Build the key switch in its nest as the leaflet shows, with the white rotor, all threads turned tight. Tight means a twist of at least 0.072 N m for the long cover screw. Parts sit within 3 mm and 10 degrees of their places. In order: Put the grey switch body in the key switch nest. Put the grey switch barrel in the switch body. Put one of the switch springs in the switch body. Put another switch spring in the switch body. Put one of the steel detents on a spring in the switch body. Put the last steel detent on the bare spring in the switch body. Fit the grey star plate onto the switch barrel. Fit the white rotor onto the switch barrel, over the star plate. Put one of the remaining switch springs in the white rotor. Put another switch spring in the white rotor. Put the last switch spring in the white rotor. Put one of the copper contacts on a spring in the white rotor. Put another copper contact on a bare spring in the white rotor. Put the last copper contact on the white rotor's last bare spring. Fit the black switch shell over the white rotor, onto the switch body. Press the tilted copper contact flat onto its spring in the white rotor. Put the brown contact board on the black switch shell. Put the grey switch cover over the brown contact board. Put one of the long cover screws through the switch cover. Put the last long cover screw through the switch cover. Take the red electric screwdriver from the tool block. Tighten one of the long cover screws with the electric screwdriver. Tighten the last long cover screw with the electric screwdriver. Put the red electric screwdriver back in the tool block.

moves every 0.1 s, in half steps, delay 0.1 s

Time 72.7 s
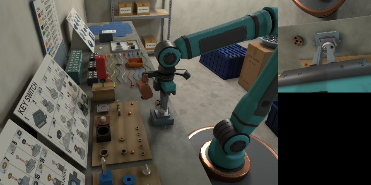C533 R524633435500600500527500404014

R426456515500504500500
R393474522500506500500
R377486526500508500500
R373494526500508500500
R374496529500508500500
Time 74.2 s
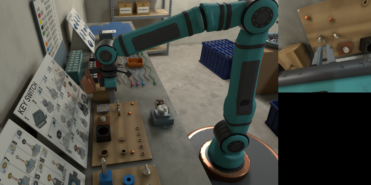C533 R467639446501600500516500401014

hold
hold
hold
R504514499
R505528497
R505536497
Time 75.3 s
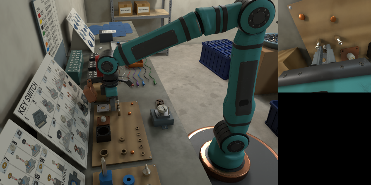C533 R468647446500600500516500401014

hold
hold
R500498500501500502486
hold
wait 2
R502484499
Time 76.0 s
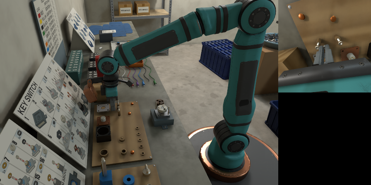C533 R467647446499600500516501401006

R502462499
R505430497
R509400497
R530392490
R564404482
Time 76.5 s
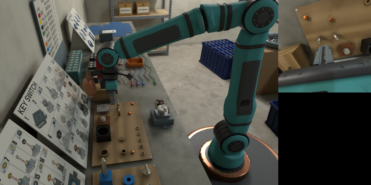C533 R469634446499600501516501401007

R597434471
R619460465
R629480462499498498500
R631492460
R631498460
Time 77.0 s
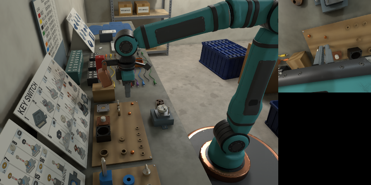C533 R488625440499600501516501401007

R631500460
R629502460500498500500
R627504461
R613510465
R590518473
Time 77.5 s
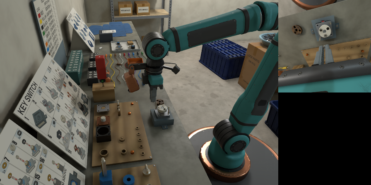C533 R514626431499600501518501402007

R560520482
R530516490
R513506498
hold
hold
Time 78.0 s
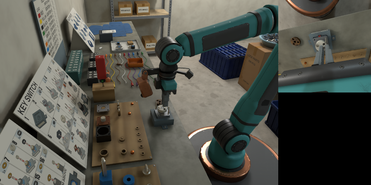C533 R524629428499600500518501402007

hold
R501506502498498499500
R499514504
R499520504
R499520502
R502520501
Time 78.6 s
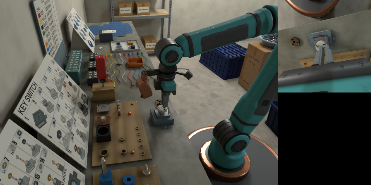C533 R524631429500600500518500402007

R504520501
R502514501
hold
hold
hold
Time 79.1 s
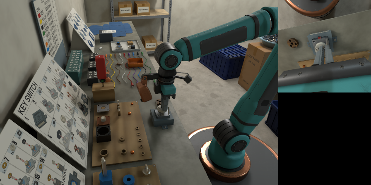C533 R524635429500600500518500402007

hold
R502500501500500500510
R502500501500500500507
hold
hold
hold
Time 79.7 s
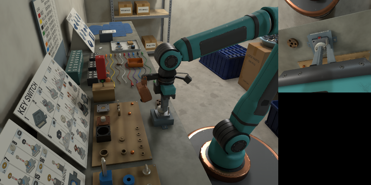C533 R524635429500600500518500402014

R501482502
R497460503
R470448510500498500500
R430452518500494500500
R393470528500492500500
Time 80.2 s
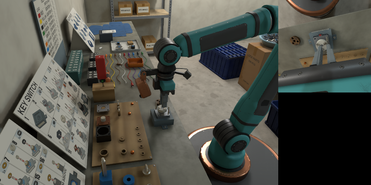C533 R520628430500600500520500402014

R373484535500490500500
R368498537500490500500
R372512537502490501500
R388534533502492501500
R409558525502492501500
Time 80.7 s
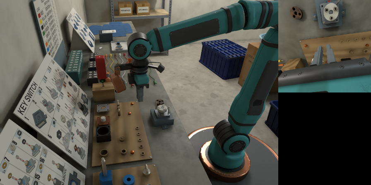C533 R494629437501600500526500403014

R438574517
R468578509
R491560503
R502534501
R502512499499500502500
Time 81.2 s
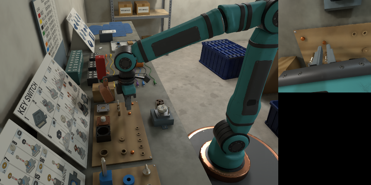C533 R486642439501600500528500404014

hold
R502498501
R502498501
R502502501500500500504
R500516500
R500530500
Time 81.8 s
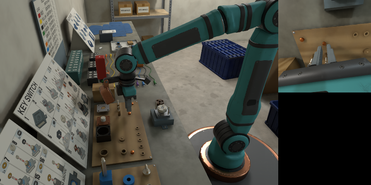C533 R486643439500600500528500404018

R502536501
R502530501
R504518501
hold
hold
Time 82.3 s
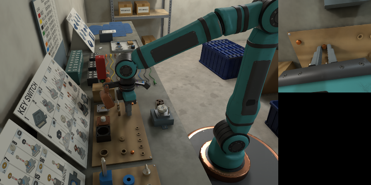C533 R485649439500600500528500404018

hold
R501498498502500501482
hold
hold
hold
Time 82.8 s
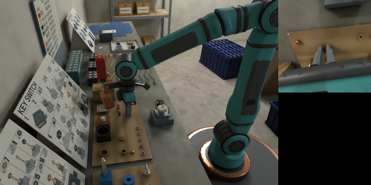C533 R485649439500600501528500404012

R502492501
R502468501
R504440499
R516406496499498502500
R536392492498494499500
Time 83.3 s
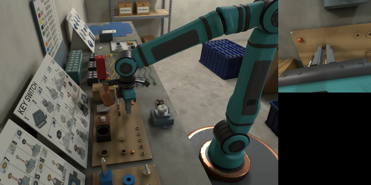C533 R486642439500600501529501404012

R570408482498488499500
R604436473500482500500
R629468466500476500500
R638486464500476500500
R622494468499478498500
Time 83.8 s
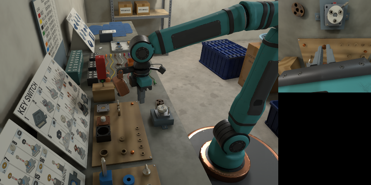C533 R505629434499600500540501408012

R597498475499482498500
R561500485
hold
hold
hold
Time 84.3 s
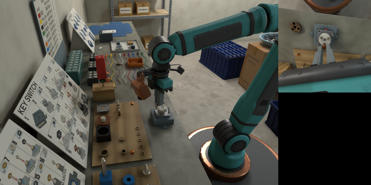C533 R518629431500600500547500412012

hold
R502506501
R504514499
R504520499
R504520501
R502518501
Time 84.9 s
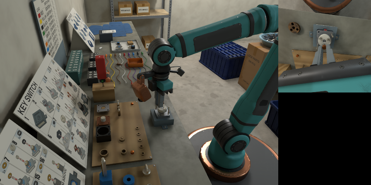C533 R518632431500600500547500412012

R502516501
R500510500
R502506501
hold
hold
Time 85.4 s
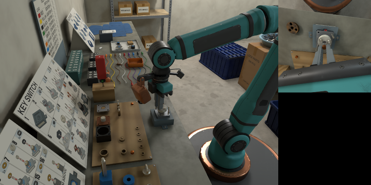C533 R518634431500600500547500412012

hold
R504504501500500500510
R504504501500500500506
R502498501
R501476498
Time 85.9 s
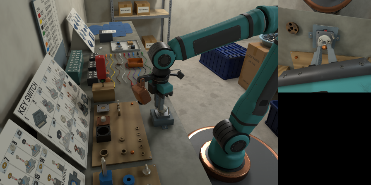C533 R518634431500600500547500412018

R498458493500504500500
R484450470500516500500
R469458445500530500500
R457476422500540500500
R453486415500544500500
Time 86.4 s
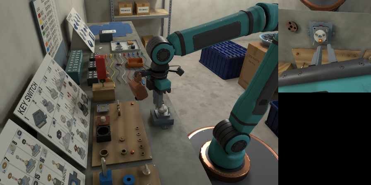C533 R514627423500600500536500407018

R453494413500544500500
R453496415500544500500
R451498412499544502500
R451498414498546501500
R451500412498546501500
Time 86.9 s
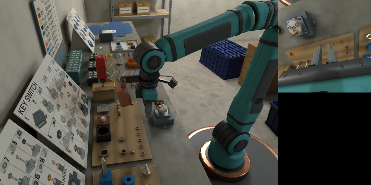C533 R504626406500600501504501400018

R453504415498546499500
R453514415500544500500
R454528417500542500500
R459548427499538502500
R466564440499532502500
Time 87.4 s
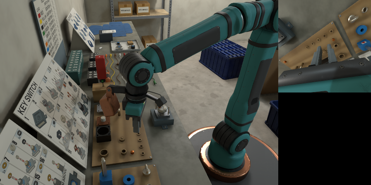C533 R494631388500600501473501404018

R479570460498522501500
R490566478498512499500
R497544491
hold
hold
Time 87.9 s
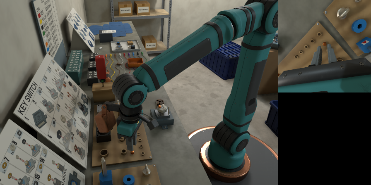C533 R491642383500600500464500407018

hold
hold
R506514500
R509530498
R511538499
R506532500
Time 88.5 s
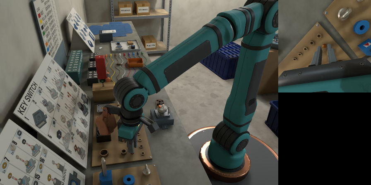C533 R492646383500600500464500407018

R504520501
R502508501499500502500
hold
hold
hold
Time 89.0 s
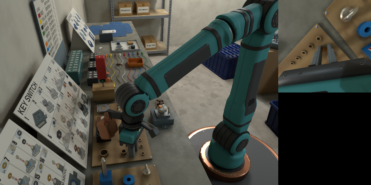C533 R492649383499600500464500407018

hold
R501498502500500500482
hold
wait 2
R502484501
R502462501
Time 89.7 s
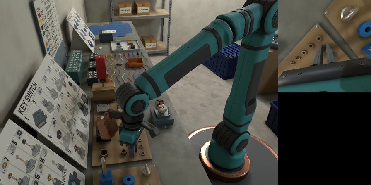C533 R492649383500600500464500407012

R508430509
R518404524500502500500
R537400549
R557416576500504500500
R572444595
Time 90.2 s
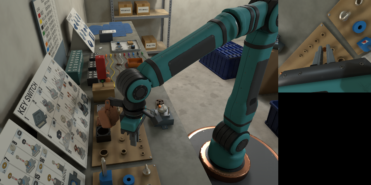C533 R495634387500600500463500407012

R578470607502504501500
R582486610502504501500
R583494613
R585498613501504498500
R585498613501504498500
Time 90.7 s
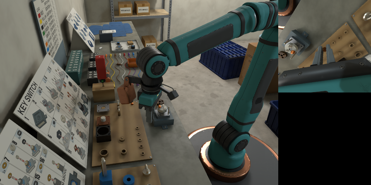C533 R511629409499600500461499408012

R579500605
R567498589502504501500
R549500565
R528500538
hold
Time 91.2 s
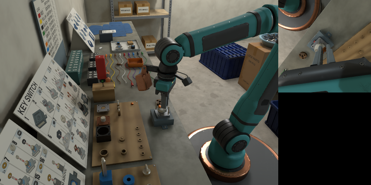C533 R524629426499600499459499409012

hold
hold
hold
R499508502
R499516502
R499522502
